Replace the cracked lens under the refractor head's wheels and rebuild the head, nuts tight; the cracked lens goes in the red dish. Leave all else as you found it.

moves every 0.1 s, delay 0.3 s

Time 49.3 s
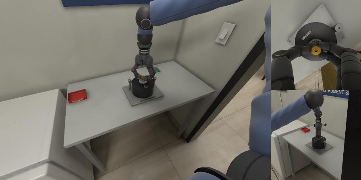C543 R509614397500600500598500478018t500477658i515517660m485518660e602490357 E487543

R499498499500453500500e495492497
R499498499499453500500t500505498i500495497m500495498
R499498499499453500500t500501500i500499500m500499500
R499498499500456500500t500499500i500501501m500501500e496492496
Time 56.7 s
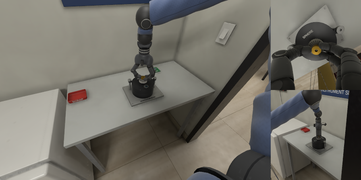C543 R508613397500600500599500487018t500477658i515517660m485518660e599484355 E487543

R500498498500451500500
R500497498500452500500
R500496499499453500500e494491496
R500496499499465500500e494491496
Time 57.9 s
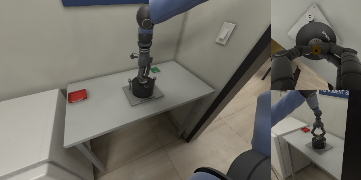C543 R509612397500600500537500593019t500476658i515517660m485518660e595476350 E487543

R500473497e518513503
R501467492500502500500m500494497e517505497
R506477478500512500500t500507497i500495498m500493497
R510494464500522499500i500494498
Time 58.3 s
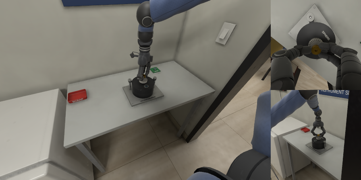C543 R509606397500600500537500593019t500476658i515517660m485518660e600479351 E487543

R513512460500529499500t500508496m500492496
R512525462500533500500e521518501
R511532464499535500500i500494497e518521504
R511533465499535500500e515523506
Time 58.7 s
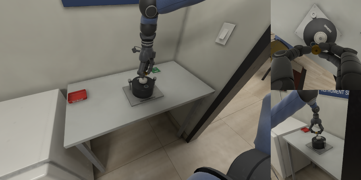C543 R512602386500600501558500582018t500477658i515517660m485518660e609481348 E487543

R510535467500535500500e513524508
R509537470500533500500e510525510
R507541476500526500500e505527513
R505543482500518500500e503531516
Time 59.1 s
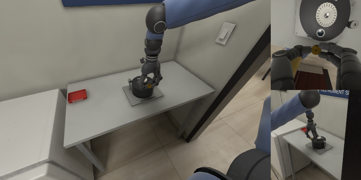C543 R518618369500600500594500535018t500477658i515517660m485518660e615490350 E487543

R503540489500509500500e506540518
R501533495e506539516
R500523498t500506498i500495498m500493497e503527511
R499512498t500503499i500497499m500496498e501513505
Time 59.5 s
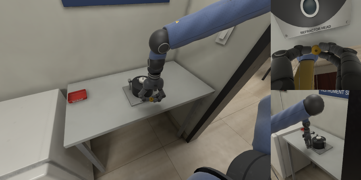C543 R520635362500600500600500508018t500477658i515517660m485518660e616503357 E487543

R499504498t500501500i500499500m500499500
R499500499t500499500i500501500m500501500
Rt500498499i500502500m500502500
Rt500497499i500503499m500503499
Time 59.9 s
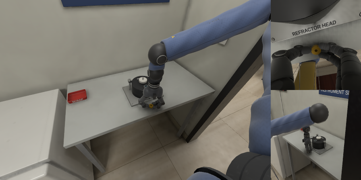C543 R521644361500600500600500507019t500476659i515517660m485518660e616510360 E487543

R499499499t500496499i500505499m500505499
Rt500496500i500508500m500507500
Rt500499500m500505500
hold
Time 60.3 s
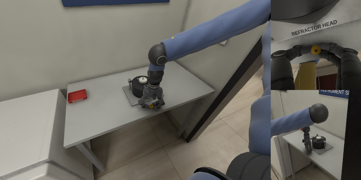C543 R521644362500600500600500507024t500473658i515519660m485521660e616510360 E487543

Rt500501501
R499499500
hold
hold
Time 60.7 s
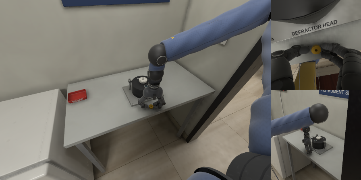C543 R521644362500600500600500507033t500471658i515527660m485527660e616510360 E487543

R500497499m500501500
R500487499t500492501i500509502m500509502
R499474499t500490504i500511505m500511506
R498460501
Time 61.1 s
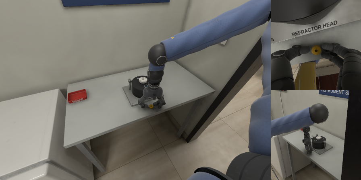C543 R521644362500600500600500507033t500471659i515527660m485527660e616510360 E487543

R497451504500503500500i500505503m500505503e508474482
R495448510500520500500e506473482
R493449517499538499500e502478486
R491453524499547499500e498483491
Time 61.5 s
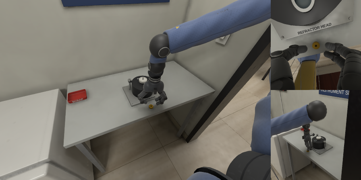C543 R520629363499600501600501505053t500462663i515537665m485537665e619501354 E487543

R489456528500549499500e493484495
R488459532501549500500t500499501e490487498
R487462534501548500500e487488500
R486466537500548500500e480481499
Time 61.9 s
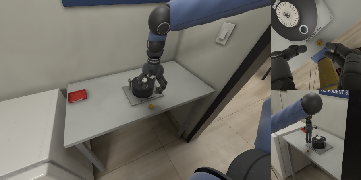C543 R517608373500600500583500444054t500462663i515538665m485538665e618492350 E487543

R485475540500545499500e474479501
R486499536501530499500e476496510
R489525528501513500500e483514518
R495542516501504500500e492523520
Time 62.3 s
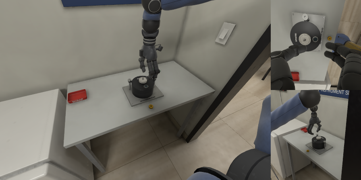C543 R511594390500600499525499403054t500461664i515538665m485538665e609483349 E487543

R499547504
R500539497e504530516
R500526497t500502497i500496495m500496495e505525512
R499512498t500505495m500495495
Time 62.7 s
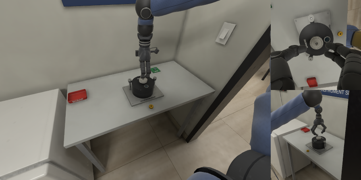C543 R509609398500600499512499401055t500461664i515538665m485538665e603491357 E487543

Ri500496496m500495496
Rt500502498i500501500m500501500
Rt500501502i500498500m500498500
R500499499t500505502i500495499m500495499
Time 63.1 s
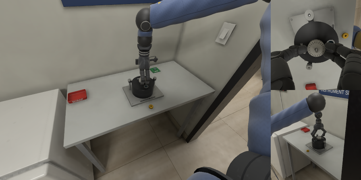C543 R508617397500600500513500401048t500464660i515535661m485535661e604497360 E487543

Rt500508501i500491498m500492498
Rt500509499i500492498
Rt500509495i500492496m500492496
hold
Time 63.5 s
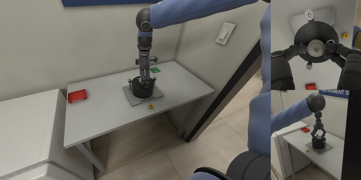C543 R509617398500600500513500401047t500464663i515534661m485534661e604497360 E487543

hold
Ri500493497
R499494499
R499488499
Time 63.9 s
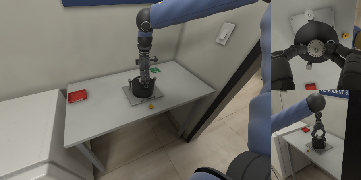C543 R509617398500600500513500401046t500464661i515533660m485533660e604497360 E487543

R499479499500501500500
R499469499500502500500
R504461498500506500500e505484487
R512456498500511500500e512483483
